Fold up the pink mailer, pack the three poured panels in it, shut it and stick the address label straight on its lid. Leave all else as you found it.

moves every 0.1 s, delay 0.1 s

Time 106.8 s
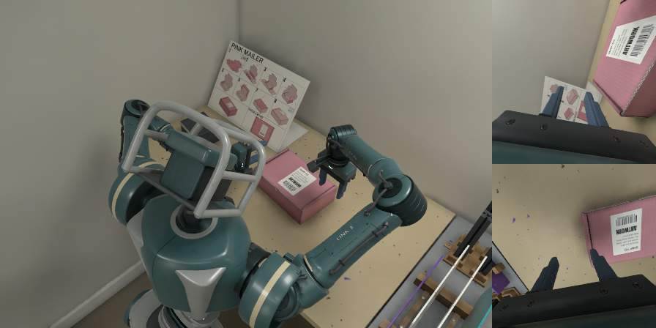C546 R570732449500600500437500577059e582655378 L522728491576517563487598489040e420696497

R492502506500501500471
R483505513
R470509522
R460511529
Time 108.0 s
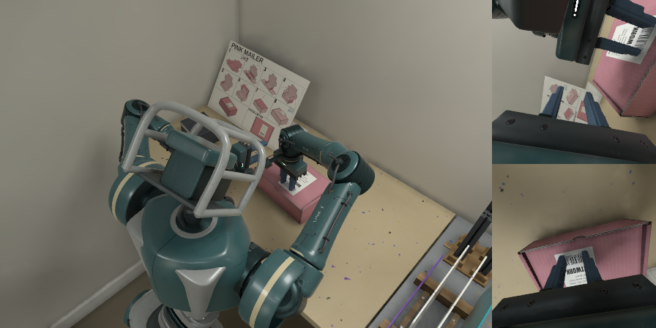C546 R541751470500600500438500579030e565666407 L522728491576517563487598489040e420696497

hold
hold
R501494500e498495499
R504484499499500500530e499490495
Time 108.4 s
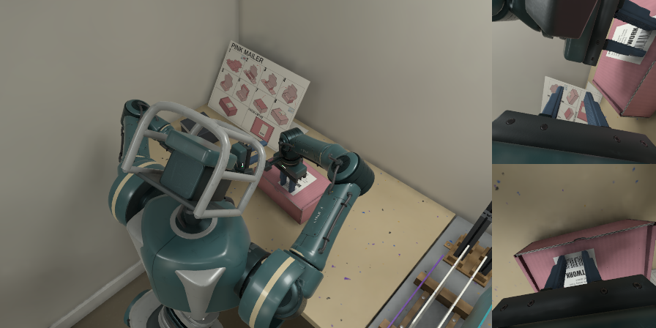C546 R541753470500600500438500579030e565666407 L522728491576517563487598489040e420696497

R512472491
R523467480
R532471471
R536478465
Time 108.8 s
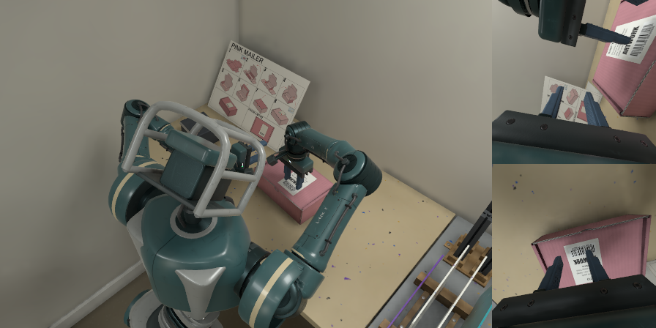C546 R548741465500600500438500579053e571658396 L522728491576517563487598489040e420696497

R537481463
R536483465
R528487473
R518491483
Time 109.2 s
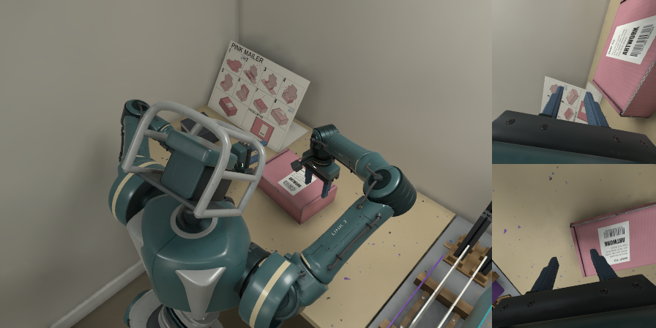C546 R562734451500600501438499578060e580655382 L522728491576517563487599489040e420696497

R509496492
hold
R500500500
hold
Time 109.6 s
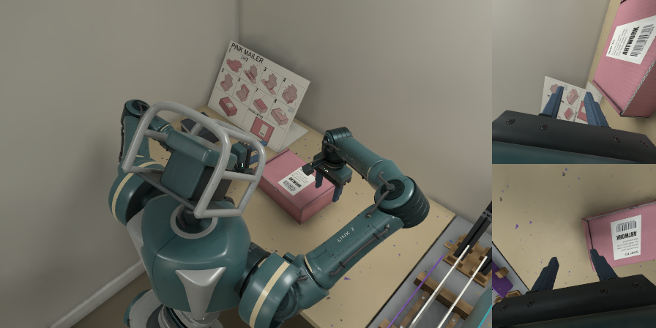C546 R567731446500600500438500578060e582654377 L522728491576517563487598489040e420696497

hold
hold
hold
hold
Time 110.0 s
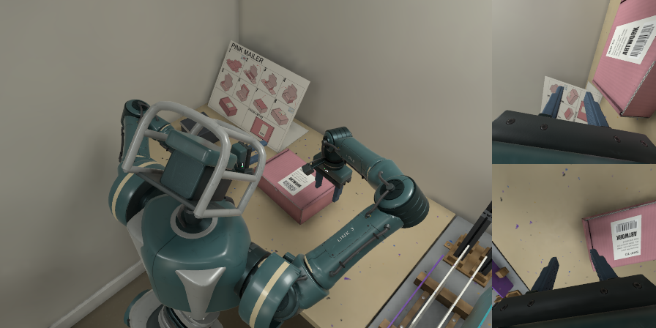C546 R567731446500600500438500578060e582654377 L522728491576517563487598489040e420696497

hold
hold
hold
hold
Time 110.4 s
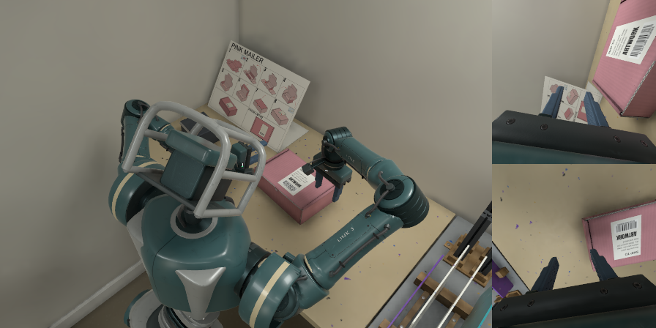C546 R567731446500600500438500578060e582654377 L522728491576517563487598489040e420696497

done
